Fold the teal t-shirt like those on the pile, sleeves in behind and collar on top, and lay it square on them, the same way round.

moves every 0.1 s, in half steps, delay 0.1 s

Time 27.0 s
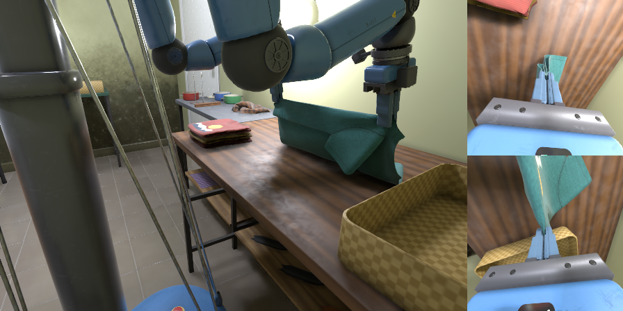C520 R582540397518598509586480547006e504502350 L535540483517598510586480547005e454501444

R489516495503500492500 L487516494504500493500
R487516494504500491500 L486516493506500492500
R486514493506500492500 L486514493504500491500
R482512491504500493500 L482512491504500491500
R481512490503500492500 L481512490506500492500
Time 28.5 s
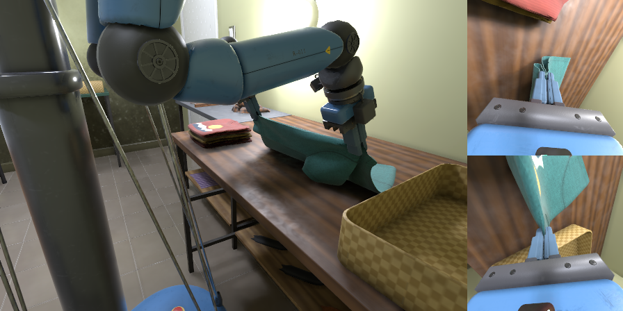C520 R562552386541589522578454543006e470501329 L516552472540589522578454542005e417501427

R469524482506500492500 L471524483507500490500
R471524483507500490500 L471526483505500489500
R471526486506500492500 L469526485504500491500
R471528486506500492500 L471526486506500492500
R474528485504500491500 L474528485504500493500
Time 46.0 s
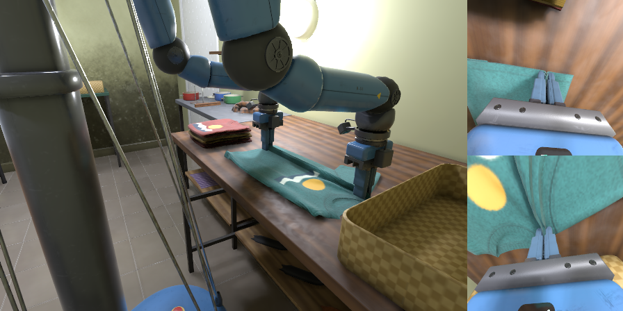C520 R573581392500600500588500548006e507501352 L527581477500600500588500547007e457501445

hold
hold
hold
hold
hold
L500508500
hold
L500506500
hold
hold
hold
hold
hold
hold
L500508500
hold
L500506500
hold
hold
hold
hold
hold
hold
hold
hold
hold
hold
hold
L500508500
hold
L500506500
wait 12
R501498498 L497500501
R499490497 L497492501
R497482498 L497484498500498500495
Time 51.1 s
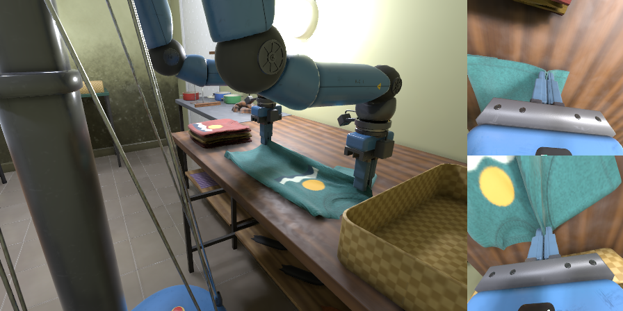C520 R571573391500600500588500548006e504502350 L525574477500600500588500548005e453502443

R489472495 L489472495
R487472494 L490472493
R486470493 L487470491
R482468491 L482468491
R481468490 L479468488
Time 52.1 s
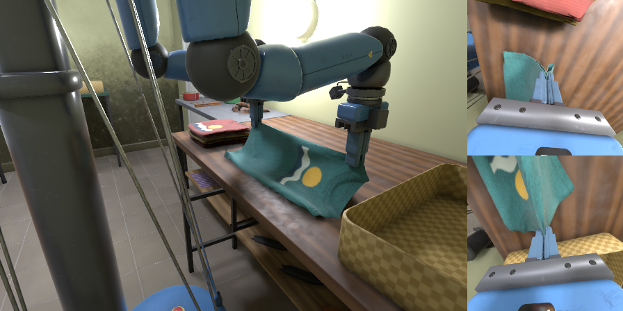C520 R562557386500600500588500548006e494503344 L516558472500600499588500548005e443503438

R471474486 L471474486
R471476483 L469476485
R471478483 L471478483
R468480483500500500500 L471480483500500500500
R468482483 L468482483
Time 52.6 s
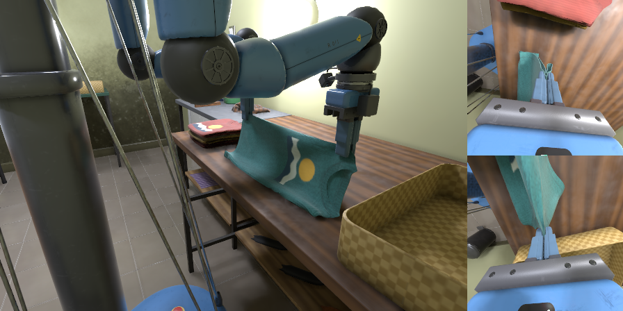C520 R553549382500600500588500547006e486503339 L507550467500600499588500548005e434503434

R468486483 L466486482501500498500
R468488483501500498500 L468488483
R469488482 L468488483
R471490483 L471490483
R469494485500500500500 L471494483500500500500
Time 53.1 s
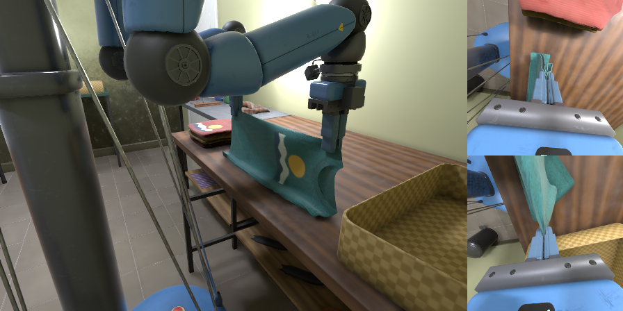C520 R544546377501600501588499547006e477502334 L498546462501600500588499548005e425502430

R471496486501500498500 L472496484501500498500
R474496485 L474496485
R474496485 L473496487
R476496486 L474496488
R477496487 L477496487
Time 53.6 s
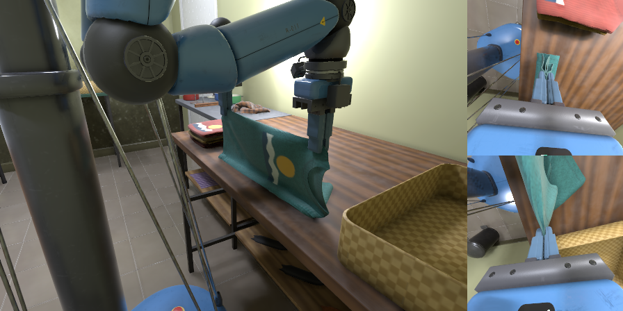C520 R537544373502600501588498547006e469500328 L490545458502600501588497548005e416500427

R479498488 L479498488500500500500
R482500491501500498500 L482500491
R484500492 L484500492
hold
R497500498 L497500498501500498500
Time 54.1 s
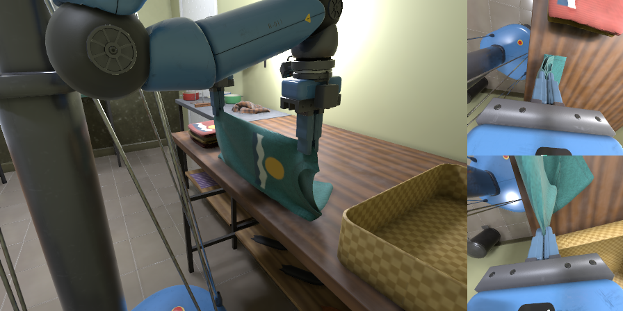C520 R532544370503600502588497547006e465499325 L485544455503600501588497548005e411499425

R500500500
hold
hold
hold
hold
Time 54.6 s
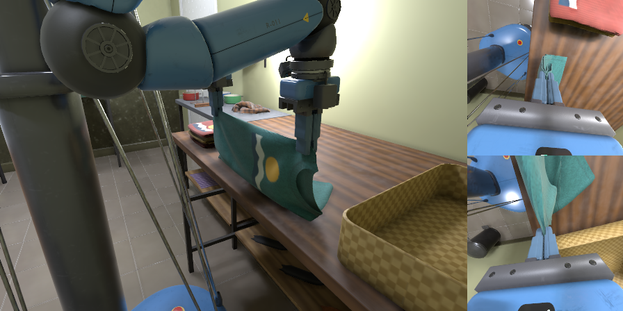C520 R531544370503600502588497547006e465499325 L485544455503600501588496548005e410499425

hold
hold
hold
hold
hold
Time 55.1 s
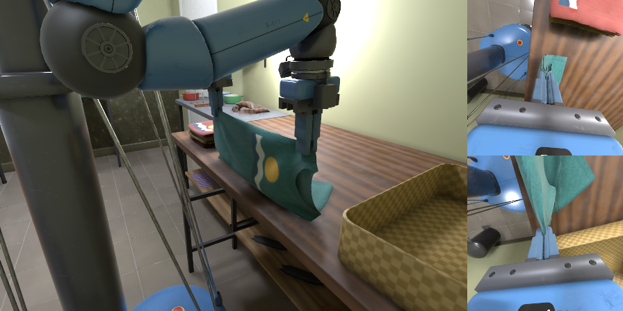C520 R531544370503600502588497547006e465499325 L485544455503600501588496548005e410499425

hold
hold
hold
hold
R491506496498500503500 L492506494497500505500
R484514492496500507500 L484512492496500509500
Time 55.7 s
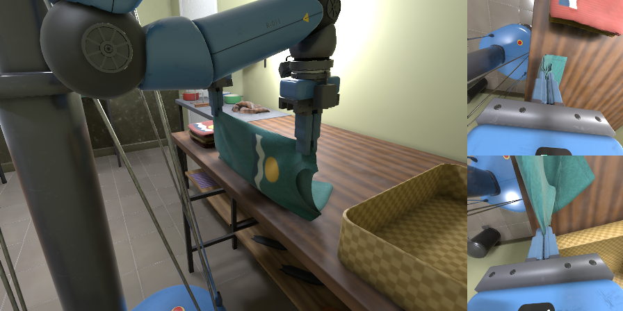C520 R531545369501600501588498547006e464499324 L484545455502600500588498548005e410499425

R484516492494500508500 L486514493496500509500
R487514494494500508500 L487514494496500509500
R491512496496500509500 L492512494494500508500
R495512497496500509500 L497510498494500508500
R502510501496500507500 L502510501497500508500
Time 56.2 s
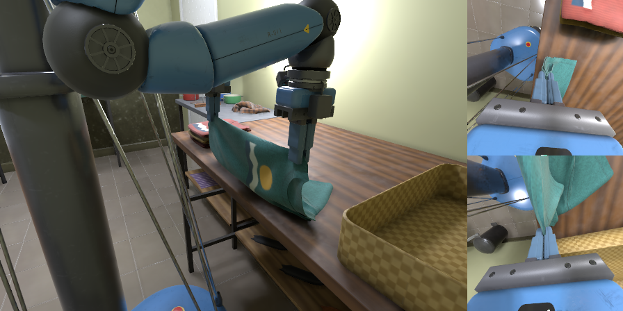C520 R528549368493600496588508547006e466499325 L482549453493600496588508548005e412499425

R505508503497500505500 L505510503498500506500
R513508506498500503500 L513508506498500503500
R518508509498500503500 L518506509498500503500
R521506512498500503500 L521506512498500503500
R524504514498500503500 L524506514498500503500
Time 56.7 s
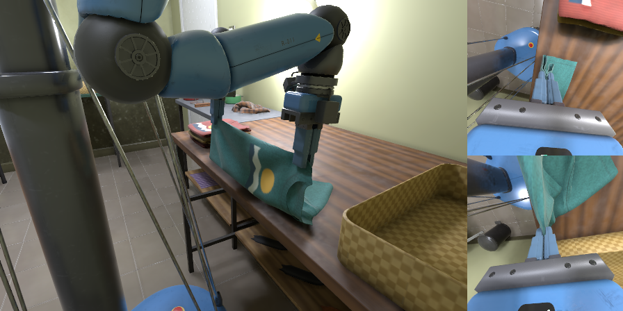C520 R531551370490599494587512547006e470501328 L485551455490599494587512547005e417501427

R527506513 L526506515498500503500
R529506514499500502500 L526506515498500503500
R526506515499500504500 L526506515499500504500
R524508514499500504500 L524508514499500504500
R524510511497500505500 L524508511498500503500
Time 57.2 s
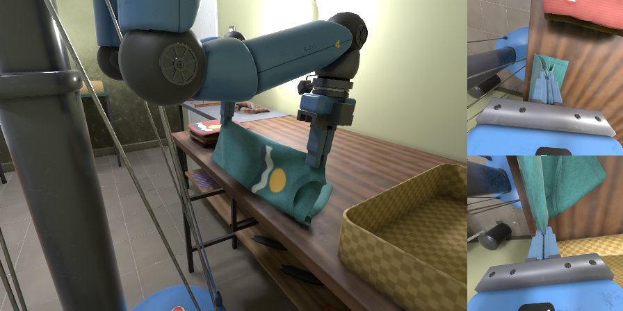C520 R538553374486599493587516547006e478503334 L492553459486599493587516547005e426503431

R522510510497500505500 L521510512497500505500
R523510513497500505500 L523510513496500507500
R523510513496500507500 L523510513496500507500
R523512513496500507500 L523512513497500508500
R521512512498500506500 L521514512497500508500
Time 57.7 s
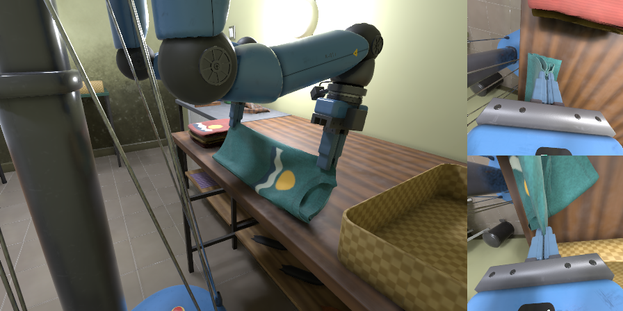C520 R545556377480597489586523546006e489503341 L499556463480597489586523546005e438503436

R521512512498500506500 L521514512497500505500
R521514512496500507500 L521512512497500505500
R519514510494500508500 L519514510496500507500
R518514509494500508500 L518516509496500509500
R518516509496500509500 L518516509496500509500
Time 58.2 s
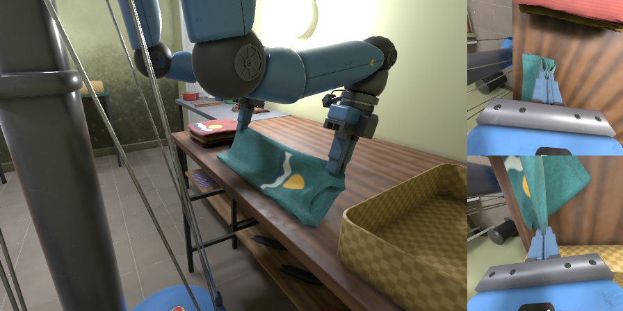C520 R550560380474595485584530545006e497503346 L504560465474596486584530546005e446503440

R518518509496500509500 L518516509494500508500
R518518509494500508500 L518516509493500510500
R518516509494500508500 L518516509495500511500
R518516509496500509500 L517518511496500509500
R518518509497500508500 L517518511496500507500
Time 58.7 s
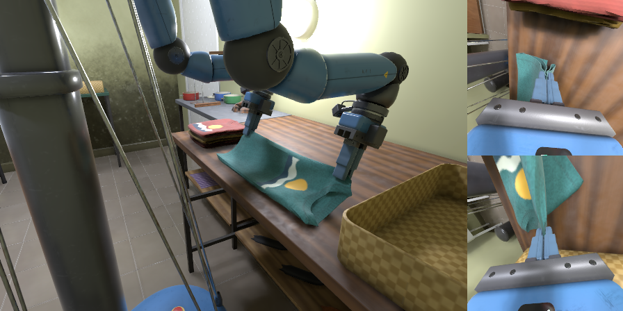C520 R555565383465592481581540543006e507501352 L509565468465592481581540544005e457501445

R518518509497500505500 L518518509497500505500
R518518509498500503500 L518518509498500503500
R518518509498500503500 L518516509498500503500
R519518510498500503500 L518516509498500503500
R519516510498500503500 L518518509499500504500
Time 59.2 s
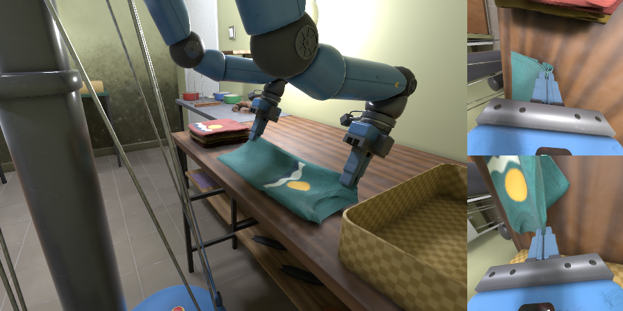C520 R561571386460589478578546542006e519496359 L515571471460589478578545542005e469496451

R518516509 L519516510499500504500
R518514509 L519514510
R518512509500500500500 L518514509
R518512509 L516512508
R516512508 L516512508
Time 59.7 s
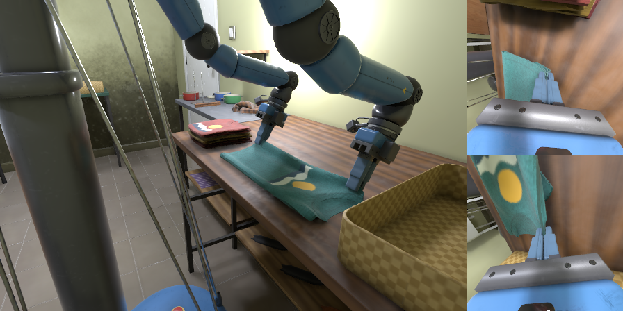C520 R566575389459588477578547542006e527491364 L520575474458588478577547542005e478491455

R516512508 L518512509
R516510508 L515510510
R511506505 L508504506
hold
hold
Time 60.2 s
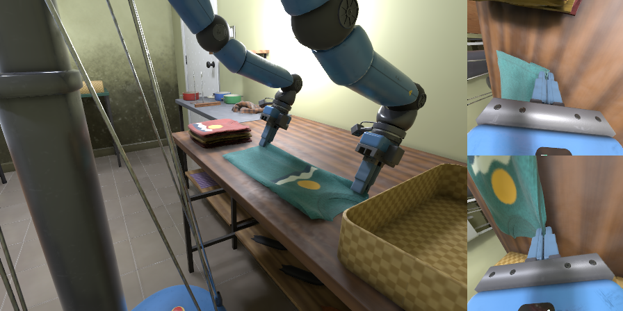C520 R569578390459588477578547542006e533487367 L523577476458588478577547542005e484487458

hold
hold
L500500500
hold
hold
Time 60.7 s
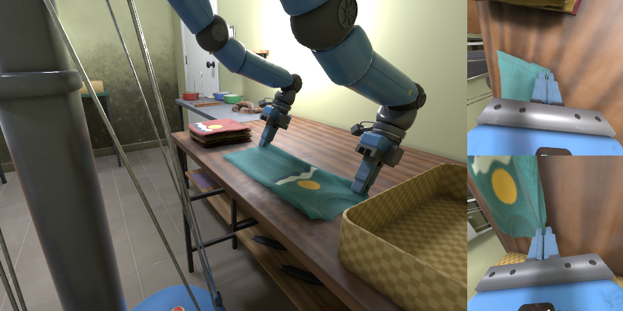C520 R569577390459588477578547542006e533487367 L523577475459588478578547542005e484487458

R500498500500500500518 L500500500500500500519
hold
hold
hold
hold
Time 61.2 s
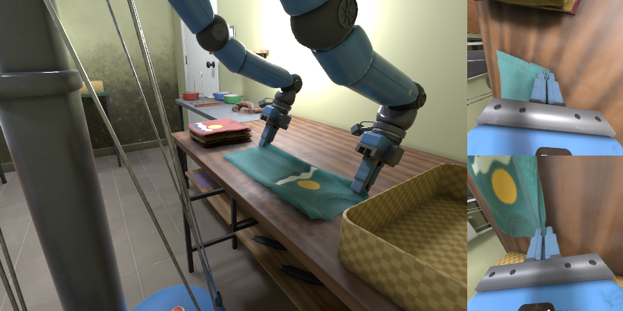C520 R569577390459588477578547542015e533487367 L523577475459588478578547542013e484487458

hold
hold
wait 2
R503498502 L503496502
R508496506501500498500 L508494506499500497500
R512492508502500497500 L513492506502500494500
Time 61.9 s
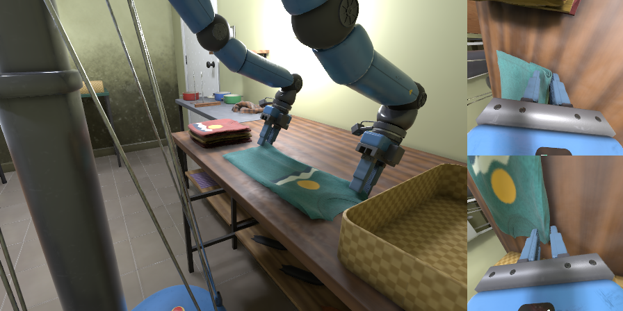C520 R570577391459588478578547542024e533487367 L524577476459588478578547542024e485486458

R514488507503500495500 L514488507503500495503
R513484506503500495500 L513484506503500495500
R511482505503500495504 L513482506503500495504
R510480507504500493500 L508480506503500492500
R510478507507500490507 L508476506505502489507
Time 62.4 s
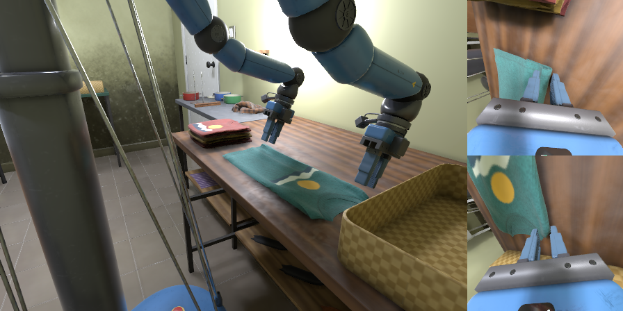C520 R573573393463591480580542543024e532488367 L528573478464591480580541543028e483488458

R507474504507500486500 L507474504506500487500
R506472502508500484503 L508472503507500486503
R503470502507500486500 L503470502509500487500
R502470501506500487500 L502470501509500487500
R502472501505500489500 L502472501506500487500
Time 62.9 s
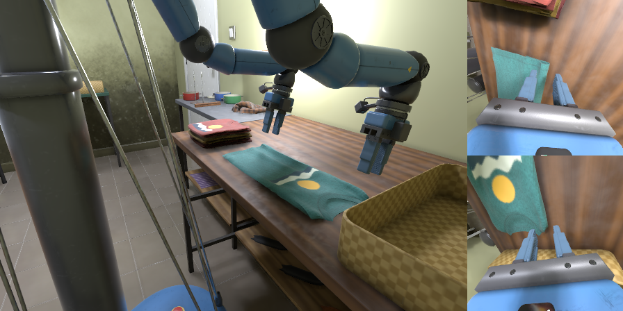C520 R575565394477597488585526546034e521495360 L529564479477597488585526546034e471495452

R502478501506500492500 L502478501504500491500
R502488501503500495500 L502488501503500495500
R501496498501500498503
hold
R500500500
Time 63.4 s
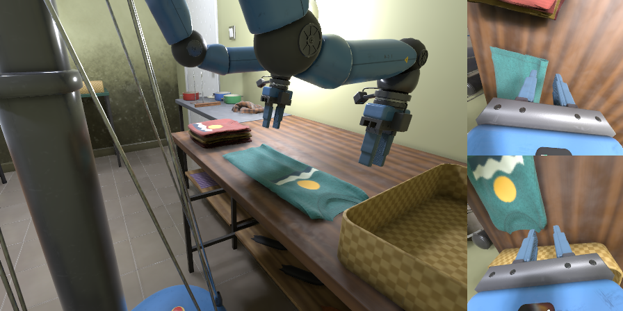C520 R576562394482598490586521547034e518497358 L530562479482598490586521546034e468496451

hold
hold
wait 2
R501500498 L499500497
R502500497 L501500496 B500502500
R503500492 L504500493 B500504500
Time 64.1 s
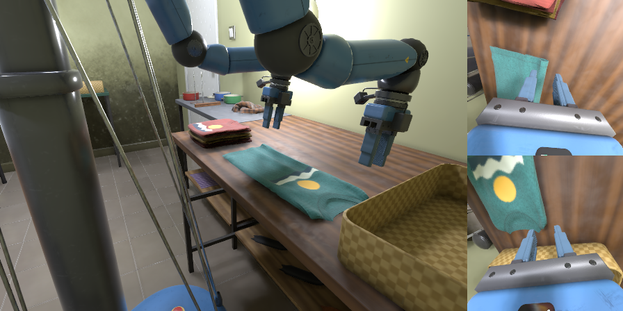C520 R576562394481598490586521547037e518497359 L530562479482598490586521546034e468496450

R504500491 L506498492 B500506500
R505498489 L505498489 B500507500
R507498486 L507500486 B500509500
R509500482 L509500482 B500510500
R512500479 L512500479 B500512500
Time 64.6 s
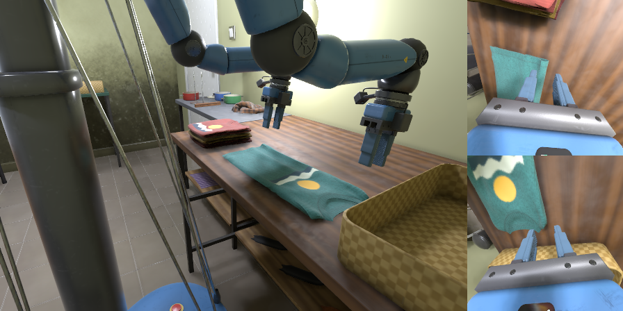C520 R576562394481598490586521547037e517497361 L530562479482598490586521546034e467496453

R513498477 L513500477 B500513500
R514498476 L514498476 B500514500
R514500476 L514498476 B500514500
R513500473 L513500473 B500515500
R514500471 L514500471 B500516500
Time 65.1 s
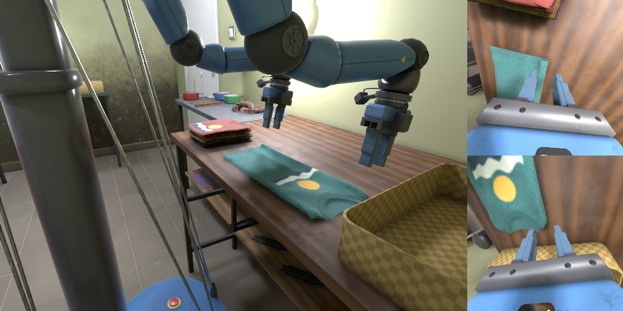C520 R576562394481598490586521547037e515496365 L530561479482598490586521546034e466496457

R515498474 L516500472 B500516500
R515498474 L515500474 B500516500
R515500474 L512500474 B500515500
R515500474 L512500474 B500514500
R512498474 L512498474 B500514500
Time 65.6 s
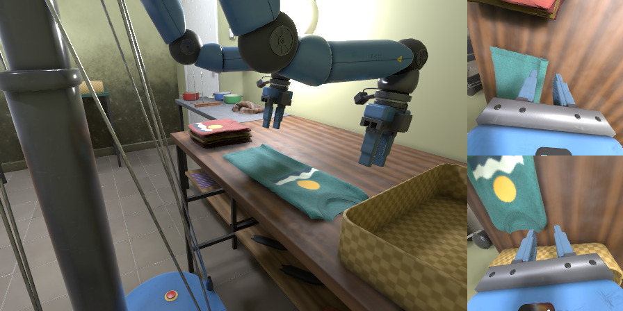C520 R576562394481598490586521547037e512496371 L530562479482598490586521546034e464495463

R511500476 L514498476 B500513500
R510500481 L512498479 B500512500
R509500482 L509500482 B500510500
R508500484 L508500484 B500509500
R506500487 L506500487 B500507500
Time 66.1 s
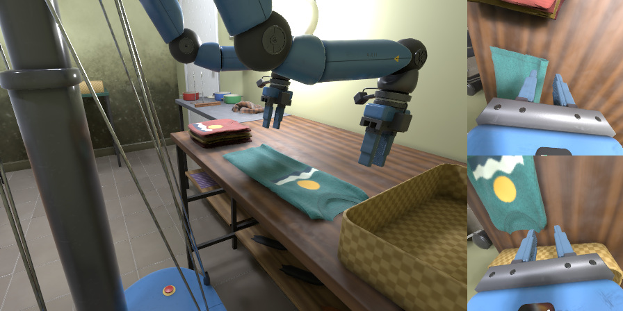C520 R576562394481598490586521547037e511496375 L530562479482598490586521546034e463494467

R505500489 L504500491 B500505500
R503498492 L504498493 B500503500
B500502500
R501500498
hold
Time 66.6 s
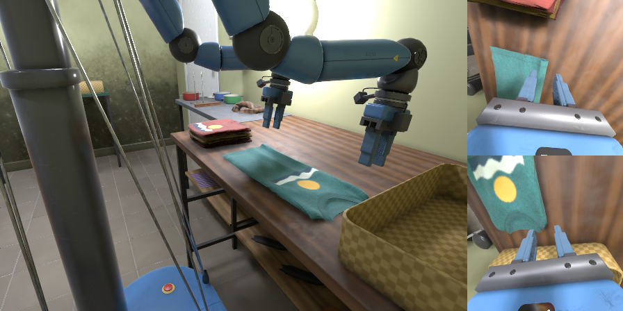C520 R576562394481598490586521547037e510495377 L530561479482598490586521546034e463494469

hold
R497500501 L501500498500502500503
R487500498501492498500 L504500491498508499500
R473498497503484499503 L507498483499514497504
R464498496504480498500 L508498477501518496500
R461500493504478498505 L509500475499520494507
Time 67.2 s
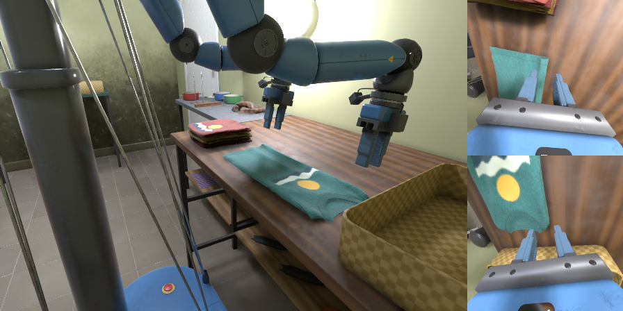C520 R572562394483598490582520554037e504498375 L531561476482598491590520539037e463494468

R458500494504476498500 L510500473498522496500
R455500496504474498500 L512500472498524496500
R452500500507472497500 L513500470499526494500
R451500501507470497505 L514500468499528494505
R450500500507468497500 L513500466499530494500
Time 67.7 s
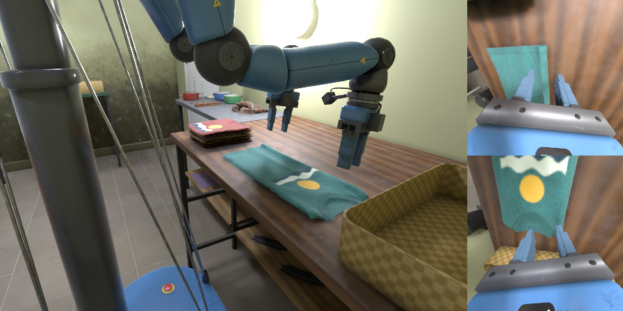C520 R560562393488599492566514574047e489502371 L534562468485599494597516517046e464493465

R450502500507468497503 L513502466497532493503
R451502506507466497500 L513502466497532493500
R451502508507464497503 L514502464497532493503
R453502510507464497500 L514504464497534493500
R455502511507464497503 L513504466498534492503
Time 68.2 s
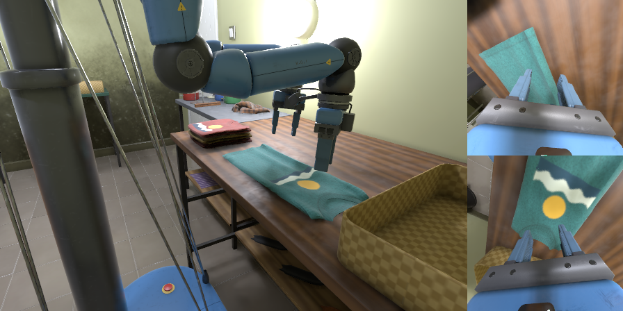C520 R547562393493600494542508591053e477503367 L538562460489599496599511489052e465493462

R457500515505464496500 L513502466498534492500
R458500516505464496500 L513502466499534494500
R462504518507468497500 L512504467499532494500
R464506522504470498503 L512506467499532494503
R467508524501472498500 L512508467499530497500
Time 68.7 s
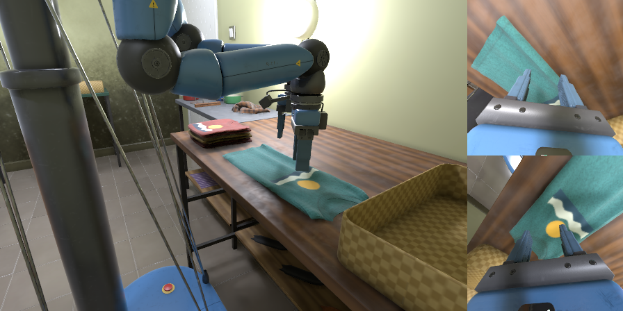C520 R535563398498600498509502600056e465503362 L542563450494600497590504457055e466492458

R466510523501472498500 L511510469499530497500
R466514526502474497500 L510512471501530496500
R468516527502474497500 L510514471501528496503
R471516526503474499500 L508514474501526498500
R471516526503476499504 L507514476501526498500
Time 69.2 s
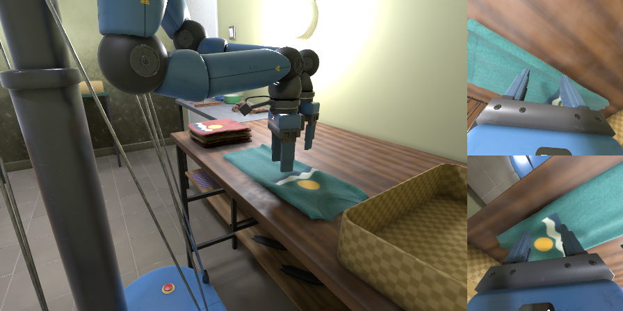C520 R526566405501600499482501598059e462502357 L545567441497600499574502433061e469490454

R475516527501478498500 L508516477499524497500
R478516526501480498500 L507516478499522497500
R481516526501482498500 L506514480499522497500
R482516524501482498500 L505512482499520497503
R486512522503484499500 L503510485499516497500
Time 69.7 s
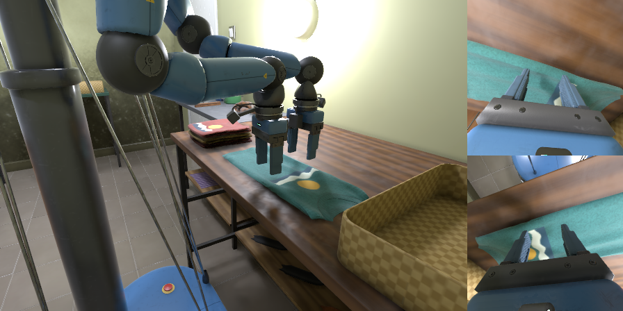C520 R519571412502600500462500592063e463502354 L547571435498600500556501417061e473488451

R488510518503486499500 L503510488501514498500
R492506512501492498500 L503506492501508498500
hold
hold
hold
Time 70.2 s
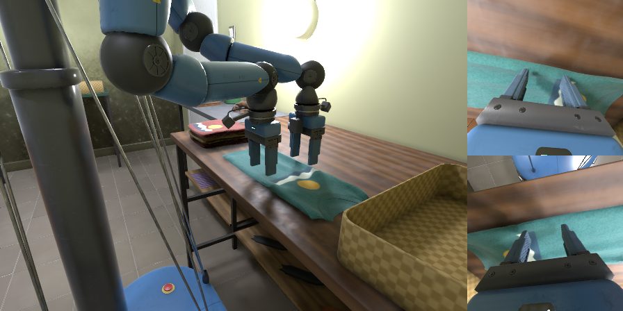C520 R516573416503600502452500588063e464502354 L547573432500600500548500412064e474487449

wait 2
R500504500 L500504500
R500510500499500502500 L500510500
R498514499 L500512500
R498514499 L500514500500502500500
R498514499499500502500 L499516502
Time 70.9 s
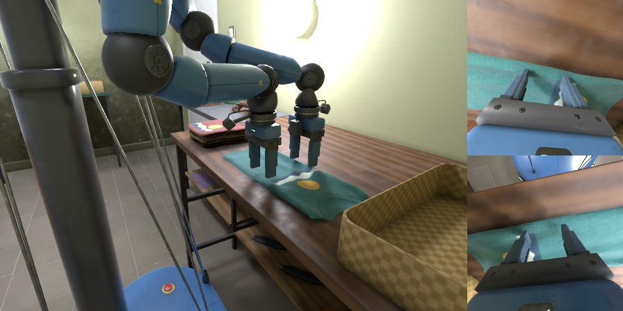C520 R516575416502600501453500588063e464502354 L547575432500600500548500412064e475486449

R498516499 L499514502
R498514499 L500512500
R500510500 L500510500
R500504500
hold
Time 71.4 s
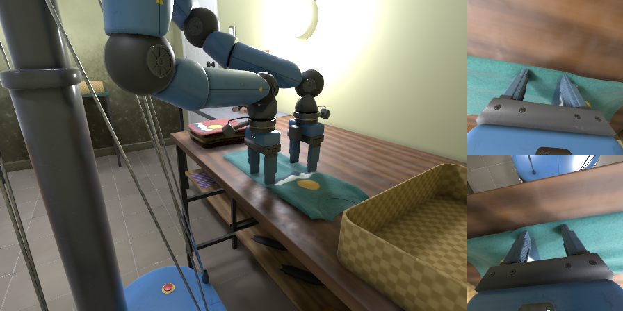C520 R516579415502600501453500588063e465502355 L547579432500600500547500412064e478484448

hold
hold
R500500500
R500502500 L500502500
R500504500 L500504500
R500506500 L500504500
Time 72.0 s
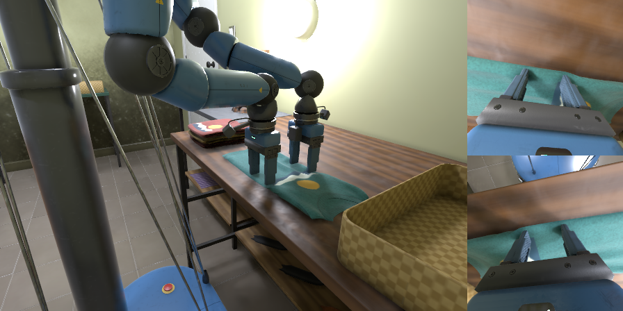C520 R516579415502600501453500588063e465502355 L547579432500600500547500412064e478484448

R500506500
R500506500 L500504500
R500506500
R500506500 L500504500
L500506500
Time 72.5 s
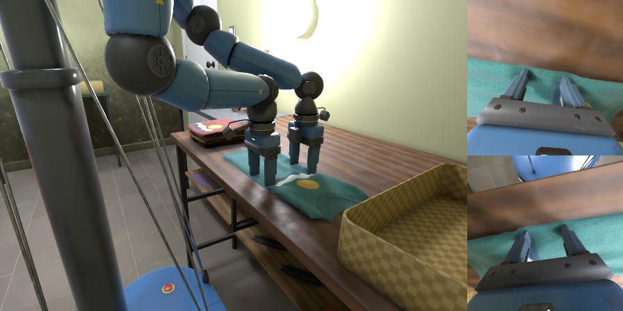C520 R516580415502600501453500588063e465502355 L547580432500600500547500412064e479483448

hold
hold
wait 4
R500506500501500503491 L500506500500500500490
L500506500500500500490
L500504500500500500490
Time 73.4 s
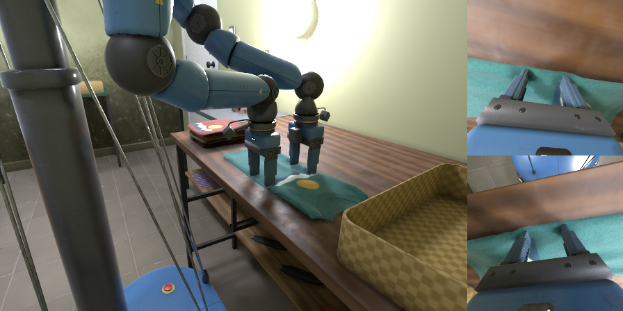C520 R516580415501600501453500588063e465502356 L547580432500600500547500412061e480482448

R500506500500500500500
L497506501
R500506500500500500503
R500506500500500500494 L499506502500500500493
hold
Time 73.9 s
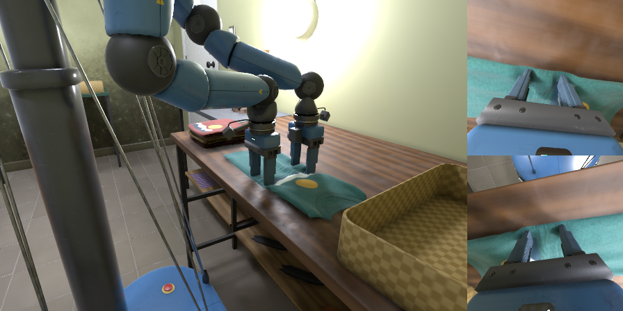C520 R516580415502600501453500588054e465502355 L547580432500600500547500412055e480482448

hold
L497504501499500502504
L497506501
R498508499
R498508499501500503491 L499506502500500500492
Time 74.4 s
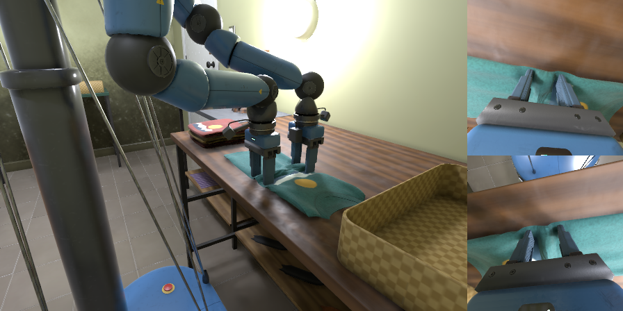C520 R516580416502600501453500588049e465502355 L547580432500600500547500412049e480482448

R499506497
hold
R500508500500500500503
hold
hold
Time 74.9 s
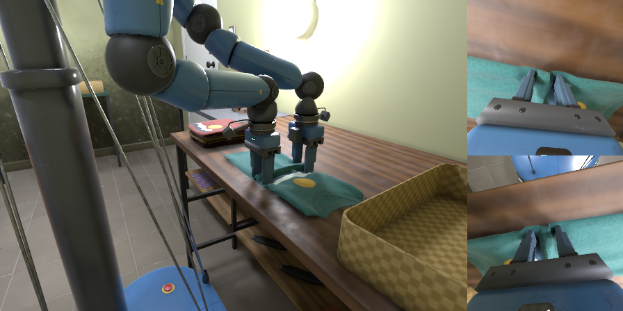C520 R516580415502600501453500588040e465502355 L547580432500600500547500412041e480482448

R500506500499500502494 L497508501500500500493
R501506498499500502490
R501506498500500500490 L497506501
R498506499500500500490
R498506499502500501503
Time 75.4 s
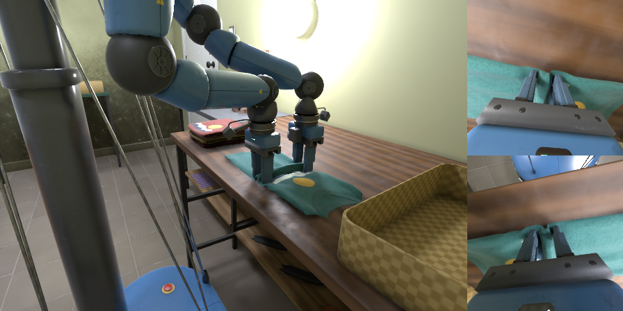C520 R516580416502600501453500588033e465502356 L547580432500600500547500412035e480482448

hold
R498508499499500502494 L497508501500500500492
R498508499499500502490
R499506497499500502490 L497506501
R499506497499500502490 L500506500500498500504
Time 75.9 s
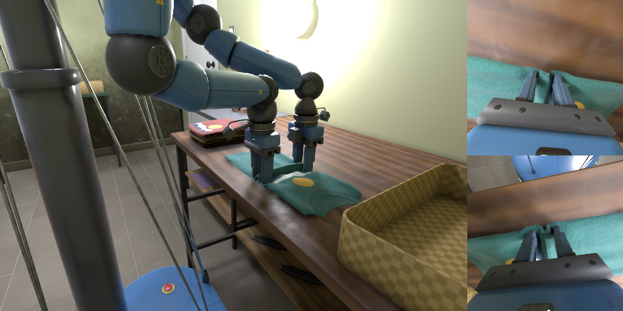C520 R516580416502600501453500588036e465502356 L547580432500600500547500412028e480482448

R501508498500500500496
R501508498500500500509
R499506497
hold
R499506497499500502490 L497506501499500502493
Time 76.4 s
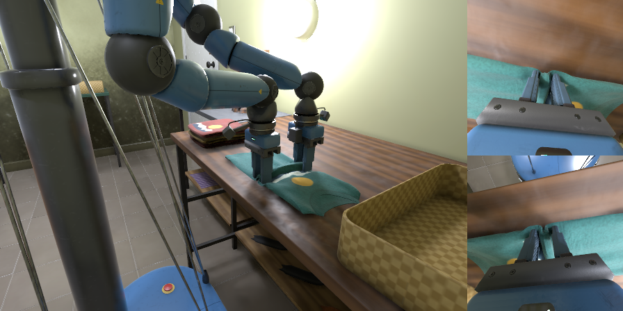C520 R516580415502600501453500588029e465502355 L547580432500600500548500412027e480482448

R499506497499500502490
R498506499500500500490 L499508502500500500491
hold
L497506501
R501506498
